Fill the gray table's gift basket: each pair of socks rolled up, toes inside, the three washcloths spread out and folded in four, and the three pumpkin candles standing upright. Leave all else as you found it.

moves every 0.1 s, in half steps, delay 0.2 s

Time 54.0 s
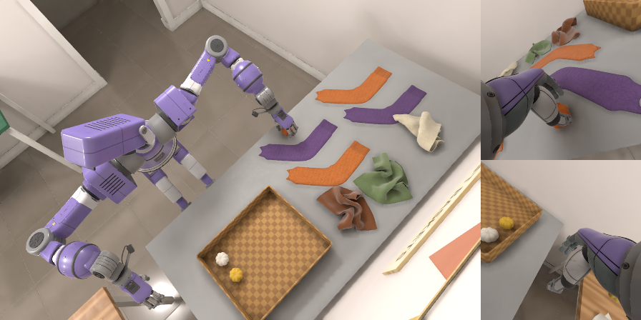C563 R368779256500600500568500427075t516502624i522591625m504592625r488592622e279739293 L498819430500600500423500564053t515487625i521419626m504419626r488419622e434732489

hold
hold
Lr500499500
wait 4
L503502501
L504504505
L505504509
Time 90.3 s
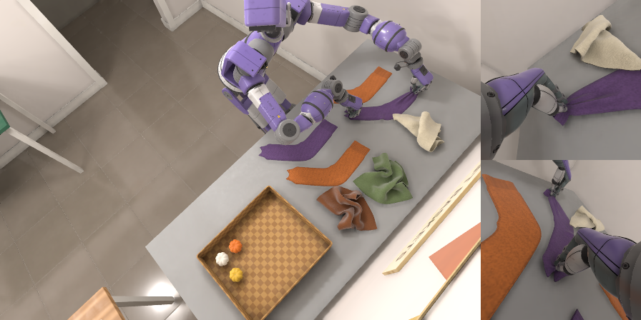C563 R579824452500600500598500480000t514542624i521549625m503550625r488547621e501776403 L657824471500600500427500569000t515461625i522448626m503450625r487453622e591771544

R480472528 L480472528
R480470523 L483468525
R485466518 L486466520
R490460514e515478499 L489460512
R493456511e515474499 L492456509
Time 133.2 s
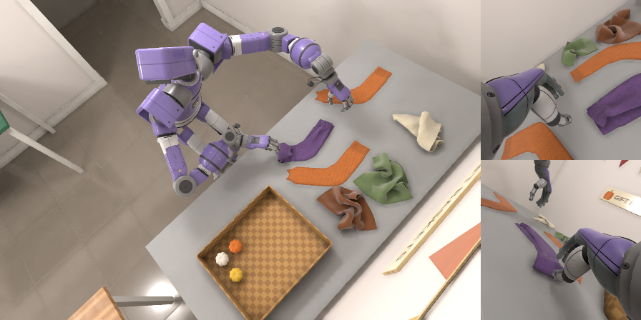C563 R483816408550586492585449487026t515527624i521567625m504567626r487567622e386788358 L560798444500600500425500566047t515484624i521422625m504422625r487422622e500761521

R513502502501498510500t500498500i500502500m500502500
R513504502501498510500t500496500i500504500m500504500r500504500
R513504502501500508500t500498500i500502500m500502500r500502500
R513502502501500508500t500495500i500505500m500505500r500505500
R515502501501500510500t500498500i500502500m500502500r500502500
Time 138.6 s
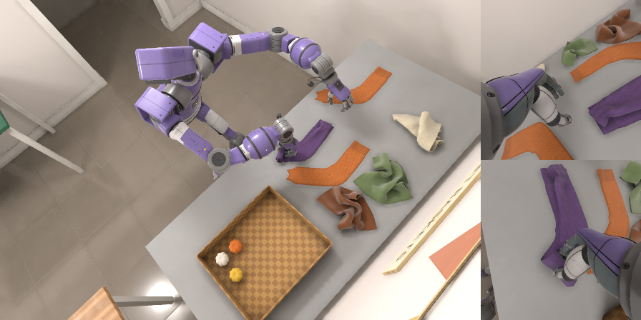C563 R494823408445583503583556496020t515529624i521564625m504565626r487565622e433768376 L560798444500600500425500566047t515484624i521422625m504422625r487422622e500761521

R516496497499500477500t500498500i500502500m500502500r501502500
R514496497497500467500t500499500
R514496497498500463500t500498500i500502500m500502500r500502500
R516494499499500465500i500501500e468504462
R516494499500500464500t500498500i500502500m500502500r500502500
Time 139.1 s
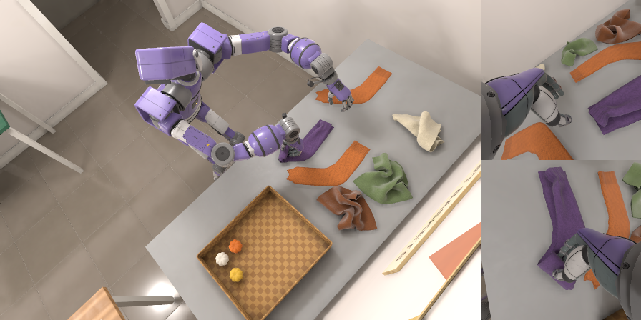C563 R499823408448585502585552497025t515527624i521567625m504567626r488567622e435767378 L560798444500600500425500566047t515484624i521422625m504422625r487422622e500761521

R516496499500500464500i500501500r500501500
R515494499499500465500t500498500i500502500m500502500r500502500
R513488500499500465500i500501500
R509480501499500466500t500498500i500501500
R503474501500500468500i500501500m500501500r500501500
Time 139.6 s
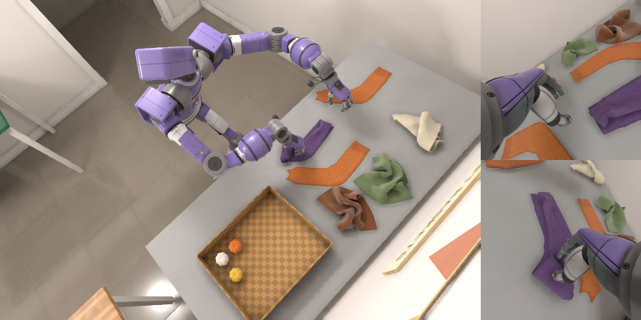C563 R505822407478597501597522497029t515525624i521569625m504569626r487570622e426770370 L560798444500600500425500566047t515484624i521422625m504422625r487422622e500761521

R496472499500500468500i500502500r500501500
R485478499500500468500t500499500m500501500
R475484500500500468500t500498500m500502500r500502500e451516472
R469486502499500466500r500501500
R465490501499500466500t500498500i500502500m500502500r500502500
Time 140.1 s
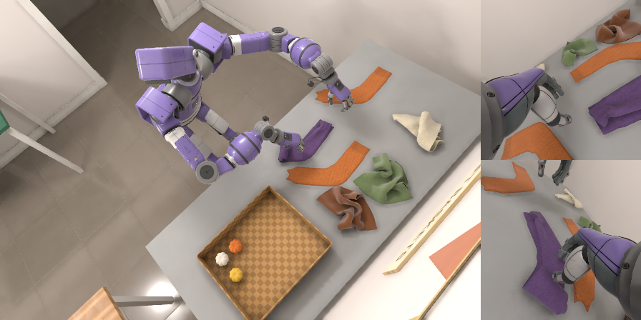C563 R506816407507600500600493497033t515523624i521571625m504571626r487571622e417773363 L560798444500600500425500566047t515484624i521422625m504422625r487422622e500761521

R463492502499500466500i500501500
R466500501499500473500t500498500i500503500m500502500r500502500
R469510502499500479500i500501500m500501500
R469516502498500482500t501497500i500503500m500502500r500503500
R469516502499500484500
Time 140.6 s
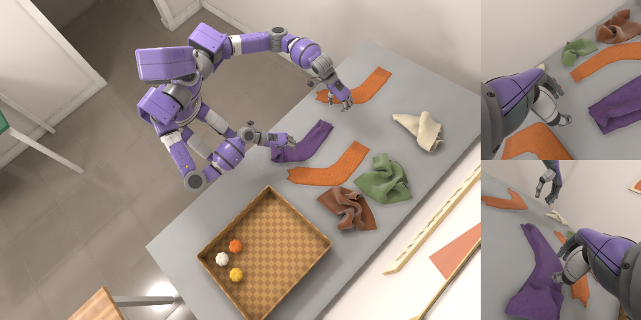C563 R498813407535594499593465497038t514521624i521573625m504573626r487574622e401780358 L560798444500600500425500566047t515484624i521422625m504422625r487422622e500761521

R477512499501500489500
hold
hold
hold
R488504502500502500500t500502500i500498500m500499499r500498500
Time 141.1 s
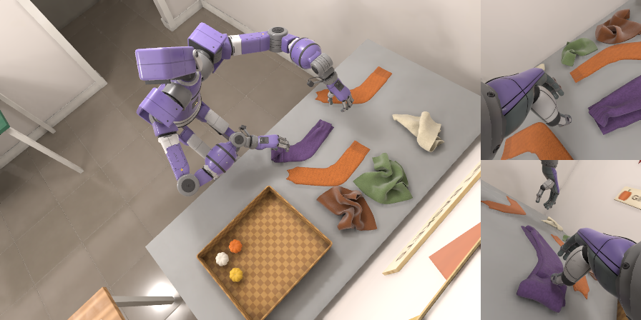C563 R492816408546589499589454497043t515518624i521576625m504575626r487577622e392786358 L560798444500600500425500566047t515484624i521422625m504422625r487422622e500761521

R474508505500506500500t500505499m500498499r500496500e487504500
R468510505501506502500t501514498i500493499m500495499e483506499
R468510505499506503500t500504500i500496500m500496500r500496500e484508501
R468512505499506503500t500503500i500497500m500499500
R470512506501506502500t499497501m500499500r500497500
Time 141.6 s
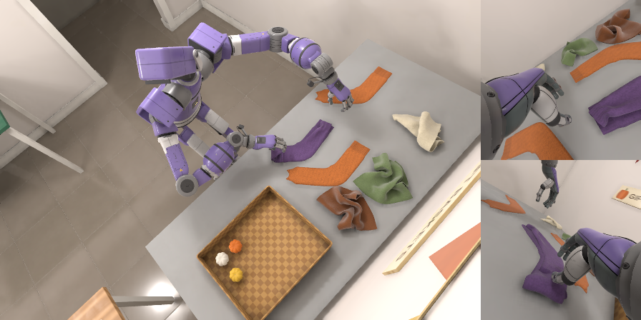C563 R488817408546589497589454494034t516524623i521573625m504573625r487573622e389787358 L560798444500600500425500566047t515484624i521422625m504422625r487422622e500761521

R478518503501504502500t500501500i500498500
R486526503t500510498i500494499m500496500r500496500
R492530501500500506500t500501500i500497500
R496528501500500513500t500502500i500498500m500499500r500496500
R500520500502500518500t501509498i500494499m500497499
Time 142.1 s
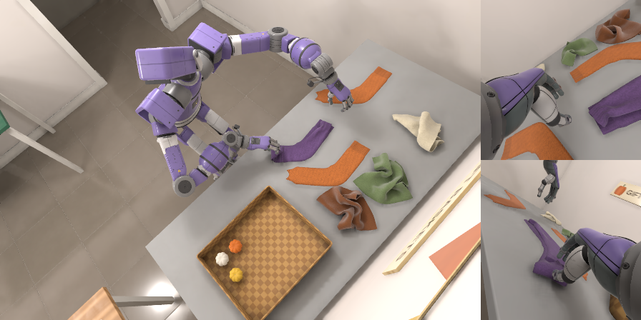C563 R482821409544590495589455491025t516528623i521568625m504570625r487569622e385790359 L560798444500600500425500566047t515484624i521422625m504422625r487422622e500761521

R504512501502500518500t500501501i500497500m500496500r500496500
R504506499t499500502i500497501
R502502499t499498502i500498501m500497501r500495500
R499502498499500498500t500502500i500497500m500496500
R500502500501500496500t500505500i500495500m500496501r500495500
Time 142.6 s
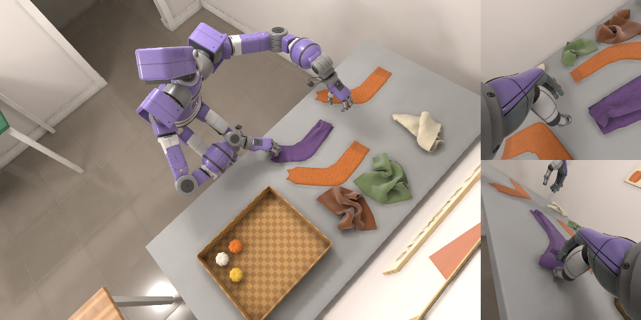C563 R481826409533594496594467490016t515532624i521563625m504564625r487563622e388789359 L560798444500600500425500566047t515484624i521422625m504422625r487422622e500761521

R500502500501500496500m500495500
R502502499499500496500t500505500i500494500m500495500r500495500
R502502499499500496500t500505500i500494500m500494500r500494500
R501502502501500496500t500506500i500493500m500495500r500494499
R500502500t500506500i500492499m500494500r500494499
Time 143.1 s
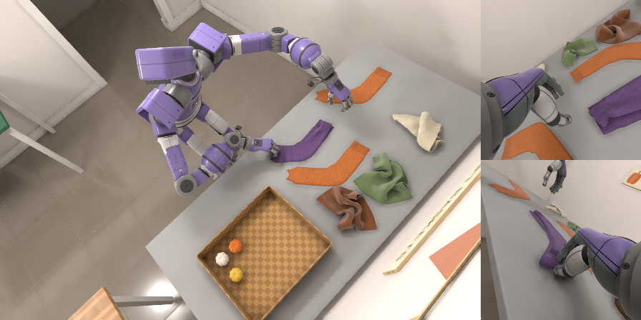C563 R481826409536593496593464491006t515537625i521557626m504558626r487557622e387790360 L560798444500600500425500566047t515484624i521422625m504422625r487422622e500761521

Rt500509499i500492498m500493499r500494500
Rt500506499m500493499
Rt500511496i499493497m501496498
Rt501523492i498487495m501494496
Rt503533486i497481492m501491495
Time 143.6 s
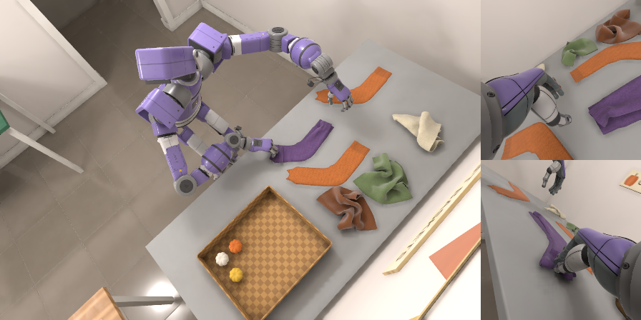C563 R482826409538593496592462490000t515538627i522552626m503552627r487547622e386790360 L560798444500600500425500566047t515484624i521422625m504422625r487422622e500761521

Rt503535485i497479491m501490495
hold
hold
hold
hold
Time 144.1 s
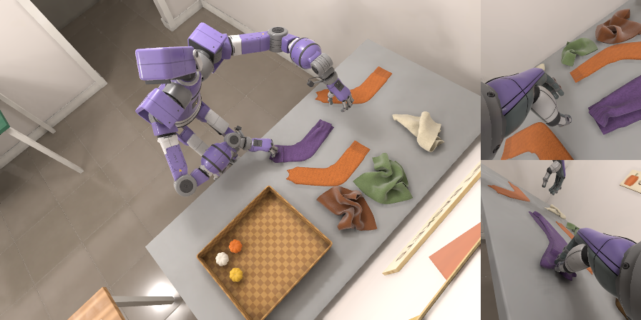C563 R482826409537593496592462490000t514540626i521552626m505552626r487547622e386790360 L560798444500600500425500566047t515484624i521422625m504422625r487422622e500761521

R506494498501500515500e527480493
R512486498501500529500
R518482496504500537500
R516482499504500537500
R514480497504500537500
R515482499504500537500
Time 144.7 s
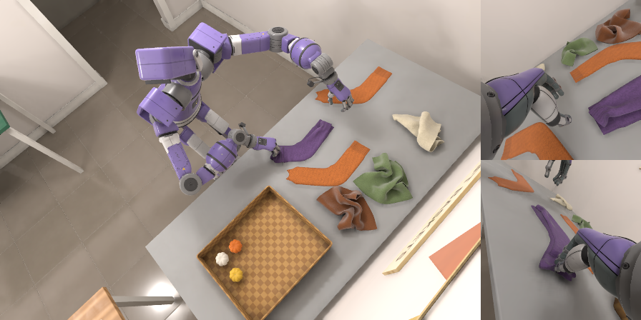C563 R483824409519598498598481490000t514540626i521552626m505552626r487546622e394785359 L560798444500600500425500566047t515484624i521422625m504422625r487422622e500761521

R518484498504500537500
R523486499504500537500e564464514
R523488499502500537500
R520490497502500537500
R522490497504500537500
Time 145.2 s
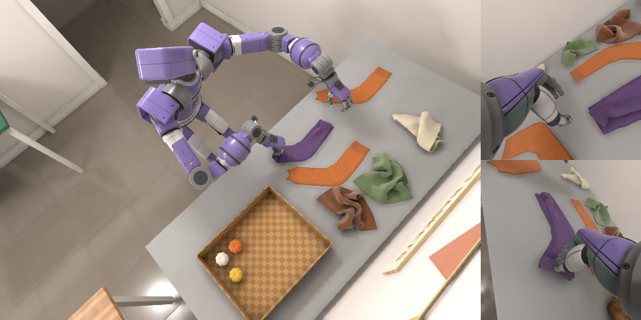C563 R487820408486599501599514490000t514540626i521552626m505552626r487546622e410777361 L560798444500600500425500566047t515484624i521422625m504422625r487422622e500761521

R520492497505500532500
R513494500503500520500
hold
hold
hold
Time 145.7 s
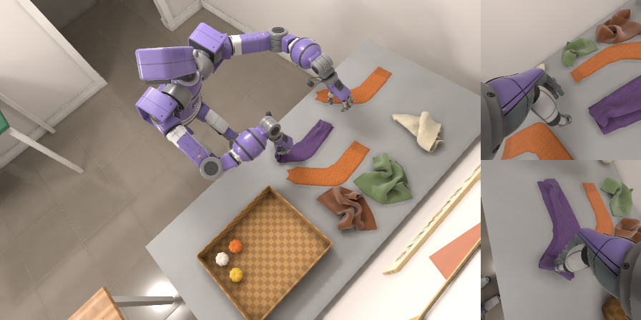C563 R490818408461592504591539491000t514540626i521552626m505552626r487546622e423771367 L560798444500600500425500566047t515484624i521422625m504422625r487422622e500761521

R502500499
R508500497500500506500
R518500498501500516500
R528498497501500523500
R530498496503500527500
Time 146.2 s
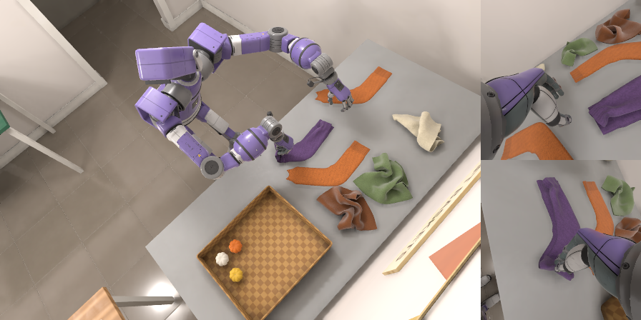C563 R491818408458591504590542491000t514540626i521552626m505552626r487546622e424771368 L560798444500600500425500566047t515484624i521422625m504422625r487422622e500761521

R530500496503500527500
R528506497502500525500
R527510497502500525500
R527512497502500525500
R527516497501500523500e551470588
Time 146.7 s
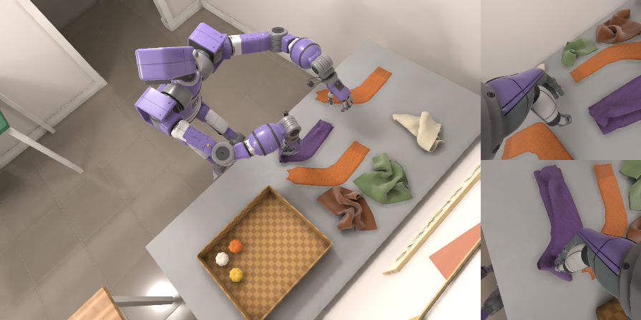C563 R497818407438578506578562492000t514540626i521552626m505552626r487546622e436766380 L560798444500600500425500566047t515484624i521422625m504422625r487422622e500761521

R525518498499500517500e548468600
R520516495499502511500
R511514496
hold
R503504497
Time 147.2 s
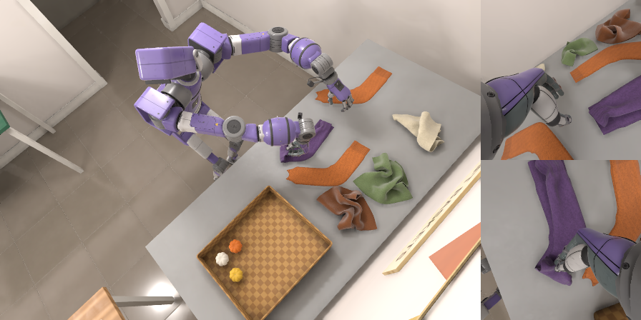C563 R502822407426567508567574493000t514540626i521551626m505552626r487546622e449759404 L560798444500600500425500566047t515484624i521422625m504422625r487422622e500761521

hold
hold
hold
R497500499e495506480
R495502497e488510458 B502502500
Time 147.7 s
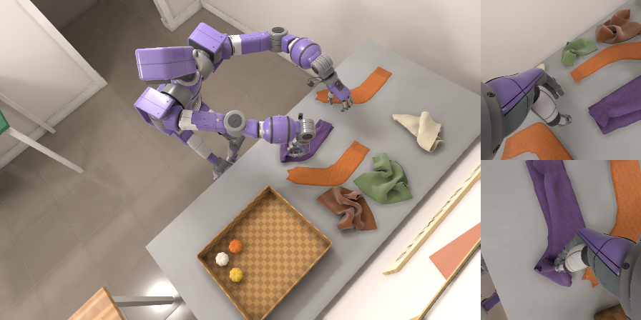C563 R503822407427568508567574493000t514540626i521551626m505552626r487546622e450758410 L560798444500600500425500566047t515484624i521422625m504422625r487422622e500761521

R488502496e484514440 B504503501
R484502495 B506505502
R479500494 B508506502
R473500494 B509508502
R470500493 B510509502
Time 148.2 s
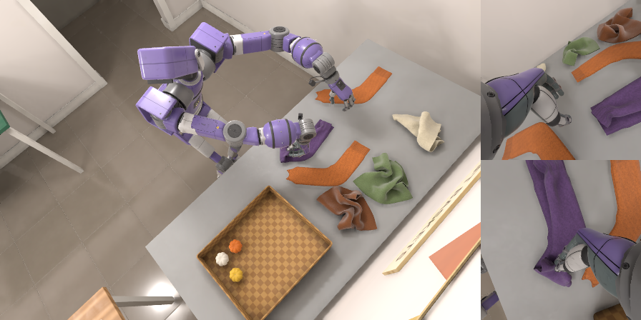C563 R503822407427568507567574493000t514540626i521551626m505552626r487546622e449761400 L562798445500600500424500565047t515484624i521422625m504422625r487422622e501761522

R468500492500502500500 B511510503
R466500493 B512510503
R466502493 B512510503
R465500491501502502500 B513510502
R468500492 B512509502
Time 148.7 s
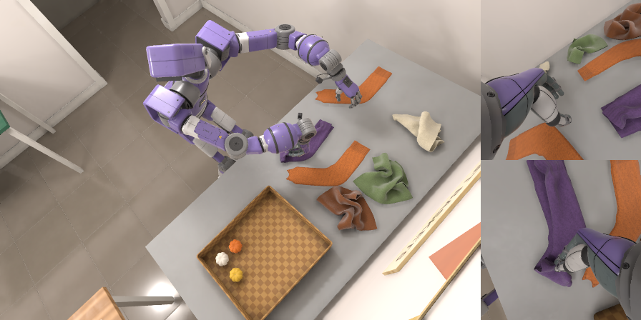C563 R503822407427568507568573492000t514540626i521551626m505552626r487546622e450764387 L570798448500600500424500565047t515484624i521422625m504422625r487422622e508761524

R470500493 B511509502
R473500494 B510508503
R475500496 B508507502
R482500496 B507505502
R486500496 B505504501
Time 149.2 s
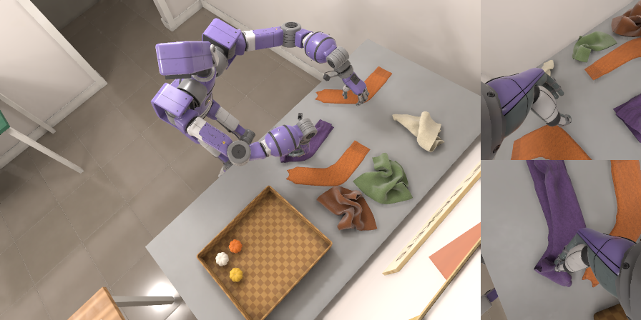C563 R503822407427568507567574493000t514540626i521551626m505552626r487546622e452767379 L577798450500600500423500564047t515484624i521422625m504422625r487422622e515761526

R491498497 B503503501
R496500499500502500500
hold
hold
hold
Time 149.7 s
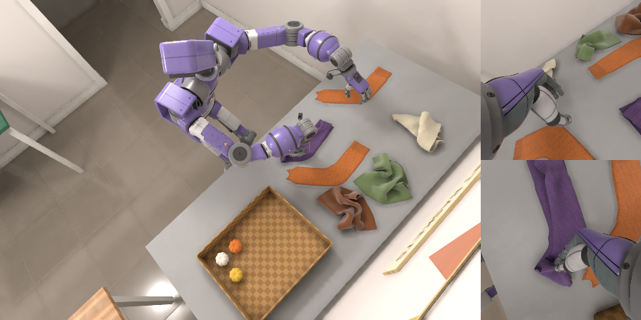C563 R503822407427568507567574492000t514540626i521551626m505552626r487546622e452767377 L580798451500600500423500564047t515484624i521422625m504422625r487422622e518761527

hold
hold
hold
R508504499501500502500
R518508496501500504500
R522508497
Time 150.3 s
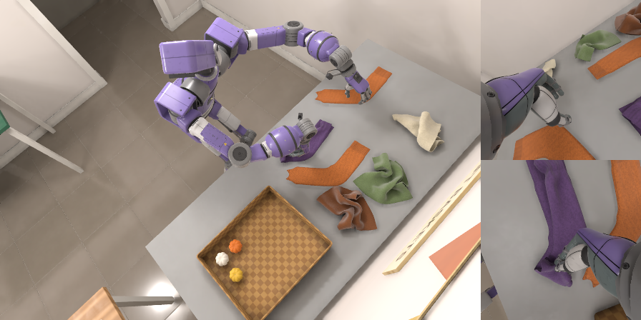C563 R503822407427568507567574492000t514540626i521551626m505552626r487546622e452767377 L580798451500600500423500564047t515484624i521422625m504422625r487422622e518761527

R522508497501498502500t504533485
R522506497501498502500
R520504497
R513502500
hold
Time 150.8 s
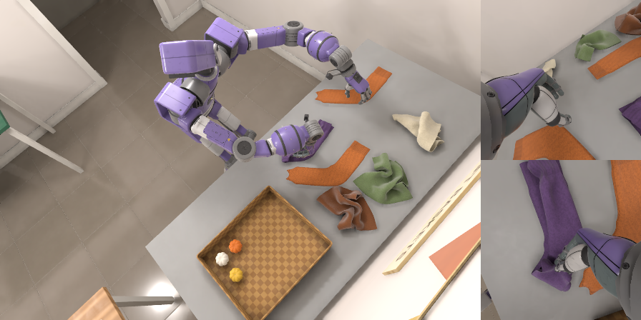C563 R508824406425565508565576494000t514540626i521551626m505552626r487546622e457767383 L580798451500600500423500564047t515484624i521422625m504422625r487422622e518761527

hold
R499500498
hold
hold
hold
R500498500499500485500t504530486i499482492m500492495r500501500
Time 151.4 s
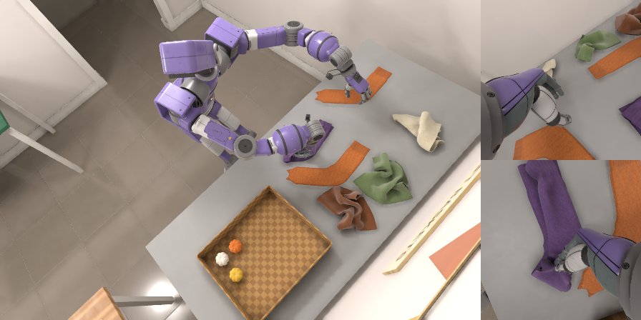C563 R509824406425565507565576493000t514540626i521551626m505552626r487546622e458766385 L580798451500600500423500564047t515484624i521422625m504422625r487422622e518761527

R500496500497500472500t502519492i499489495m500495497r500503500
R497494499497502465500t501501498i501503500m499504499r500508500
R498492501497502467500t501501499i501500499m500501500r500506500
R506486500499500477500t501495499i501506499m500506500r500508500
R516478499500500487500t501498499i500502499m500502500r500503500
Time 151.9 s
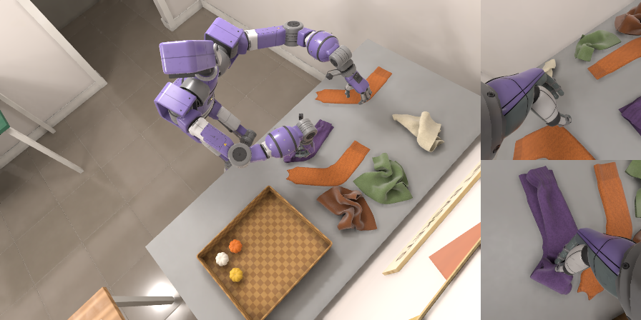C563 R510824406439579506578562492000t514540625i521554626m504554625r487552622e452768377 L580798451500600500423500564047t515484624i521422625m504422625r487422622e518761527

R516474499499500485500t501492499i500508499m500507499r500507500
R508472499497500478500t500497500i500503500m500503500r500503500
R499474498496500470500t500495500i500505500m500505500r500506500e467492465
R497474499497500467500t500497501i500503501r500504500
R496474499497500467500
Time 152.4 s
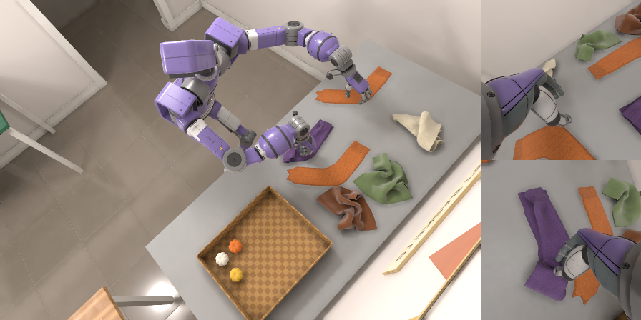C563 R513818406454589504588546491012t515533624i521560625m504560625r487560622e447767372 L580798451500600500423500564047t515484624i521422625m504422625r487422622e518761527

R492476503497500467500t500498500i500502500m500502500r500502500
R484484501497498465500
R473490503499496465500t500499500i500501500r500502500
R469494502499494466500t500499500m500501500r500501500
R469494502499494466500t500498500i500501500m500501500r500501500
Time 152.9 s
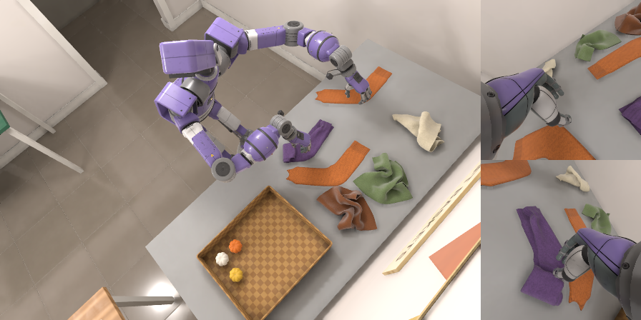C563 R512813406484599501598516491019t515530624i521564625m504564625r487564622e436767363 L580798451500600500423500564047t515484624i521422625m504422625r487422622e518761527

R469494502497496467500t500499500
R469494502497496467500t500498500i500502500m500502500r500502500
R467498503499494466500e433516483
R466502501499494466500t500498500i500502500m500502500r500502500e427516484
R464506500499492465500
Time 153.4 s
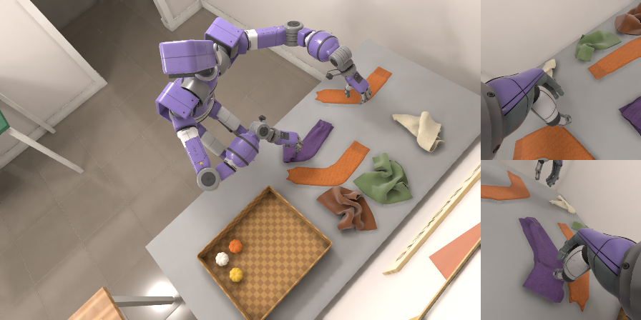C563 R505811406515599499599485495023t515528624i521566625m504566625r487566622e420772356 L580798451500600500423500564047t515484624i521422625m504422625r487422622e518761527

R461508498501492466500t500498500i500502500m500502500r500502500
R461512496501492466500
R463510498500494468500
R476508498499496479500
hold
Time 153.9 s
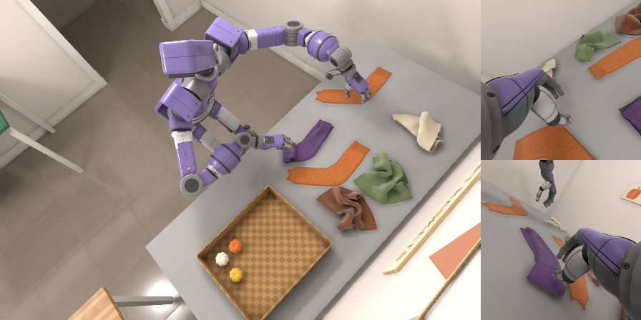C563 R496812406545590501589455502028t515526624i521568625m504568625r487569622e399777354 L580798451500600500423500564047t515484624i521422625m504422625r487422622e518761527

hold
hold
R499512503500504500500
R499524503500508500500
R499532503500510500500
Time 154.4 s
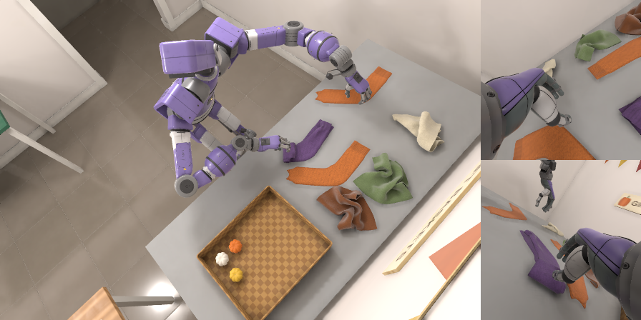C563 R495813406550586501586450503028t515525624i521568625m504568625r487569622e392779354 L580798451500600500423500564047t515484624i521422625m504422625r487422622e518761527

R501530502500510500500
R501530502500510500500
R501530502500510500500t500502500i500498500m500498500r500498500
R501528502499506504500t501505499m500499499e511512507
R502526499501504508500t500502500m500498500r500497500
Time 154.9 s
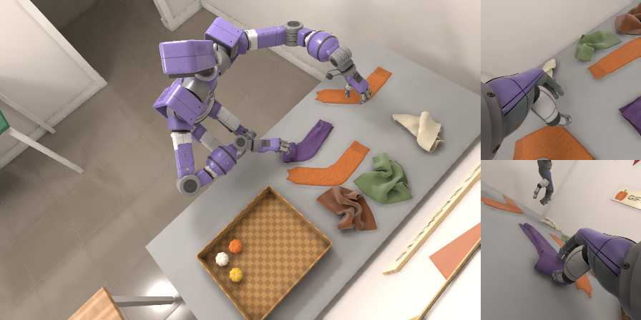C563 R494821406550586497586450495028t515525624i521568625m504568625r487569622e392785358 L580798451500600500423500564047t515484624i521422625m504422625r487422622e518761527

R504514501501502508500t500503500i500498500r500497500
R503506501500500506500t501510498i500494499m500497500r500495500
R502502499499500504500t500503500i500495500m500496500
R502502499501500504500t500502500i500496500m500496500r500495500
R502502499501500504500t499500501i500497500m500496500
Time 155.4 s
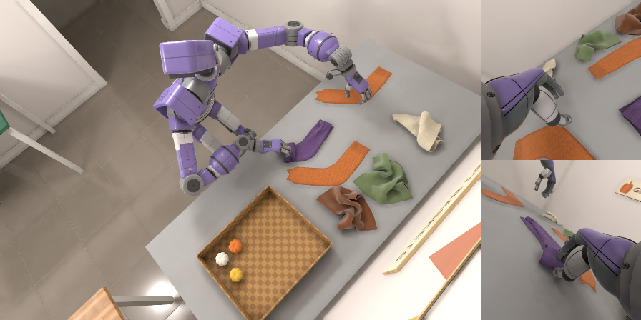C563 R495825406545589496589454493015t516534623i521563625m504565625r487563622e395787359 L580798451500600500423500564047t515484624i521422625m504422625r487422622e518761527

R502502499499500504500i500495500m500495500r500496500
R502502499499500504500t500503500m500495500
R502502499t500504500i500495500m500495500r500495500
R502502499501500504500i500495500m500495500r500494500
R502502499501500504500t500504500i500495500m500495500r500494500
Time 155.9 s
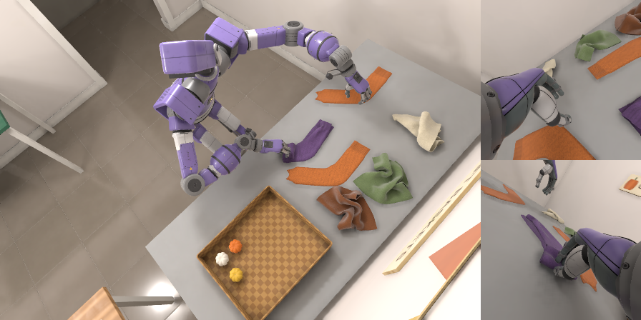C563 R495826406542591496590458493008t515535624i521557625m504558625r487558622e396787359 L580798451500600500423500564047t515484624i521422625m504422625r487422622e518761527

R502502499t500504500i500494500m500495500r500494499
Rt500505500i500493499m500494500r500494499
Rt500506500i500493498m500494500
Rt500507499m500494499
R500502500t500509498i499495498m500496498
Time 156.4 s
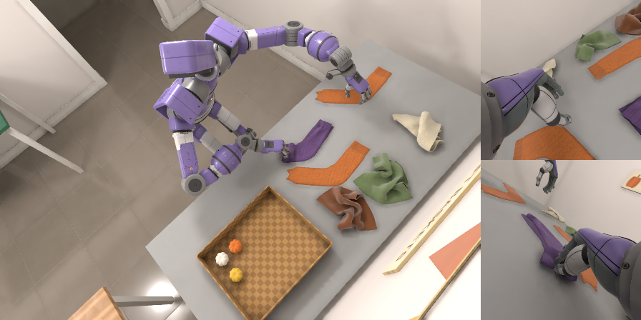C563 R495826406541591497591459492000t515537625i522552626m504552626r487549621e397786358 L580798451500600500423500564047t515484624i521422625m504422625r487422622e518761527

Rt502521493i498489496m501493497
Rt503531487i497484493m501491495
Rt504534484i497482491m501490494
hold
Rt504528486i497486493m501490494
hold
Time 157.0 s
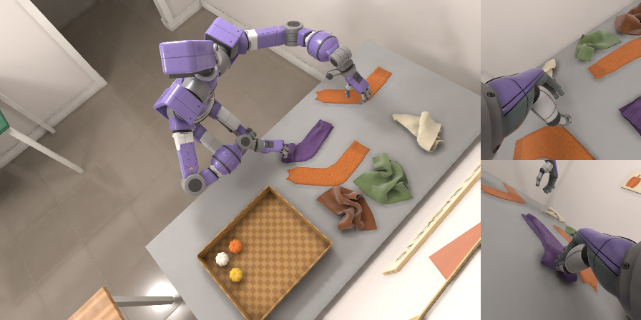C563 R495826406541591497591459492000t514544624i522545624m504550626r487547621e397786358 L580798451500600500423500564047t515484624i521422625m504422625r487422622e518762527

hold
hold
hold
R506496500501500515500
R512490498501498529500
R515486499501496535500
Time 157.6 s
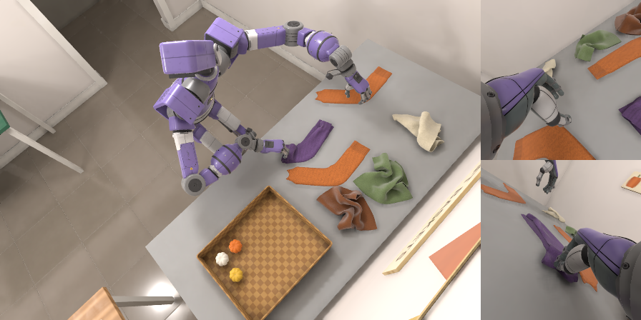C563 R495826406541591497591459492000t512544624i521546624m501550626r487547621e397786358 L580798451500600500423500564047t515484624i521422625m504422625r487422622e518761527

R513484500501496535500
R513482502501496535500
R516482503501494535500
R522482501501494535500e566460501
R523482501501492535500
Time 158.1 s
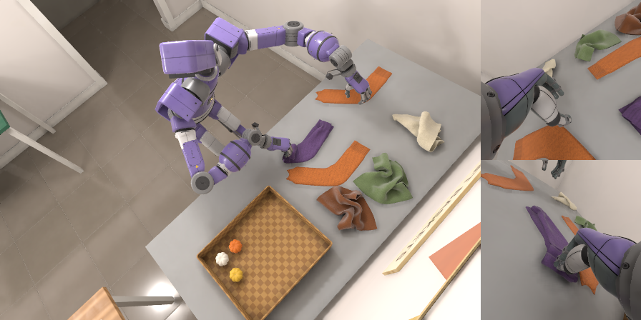C563 R497823406514599499599486495000t512545624i521546624m501550626r487547621e411779356 L580798451500600500423500564047t515484624i521422625m504422625r487422622e518761527

R524482502501490534500
R526482502499490534500
R528486503499488534500
R531490504498486532500
R531494504498486530500
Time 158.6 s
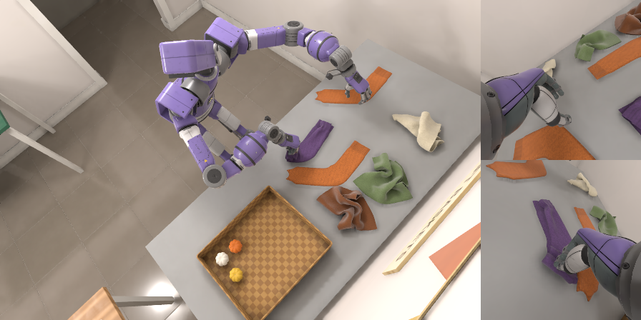C563 R502819407483599499598517502000t512545624i521546624m501550626r487547621e428770359 L580798451500600500423500564047t515484624i521422625m504422625r487422622e518761527

R533496504496486531500
R535500505495486529500
R536502507496484525500
R536504507496484520500t506526487
R535506505496484520500
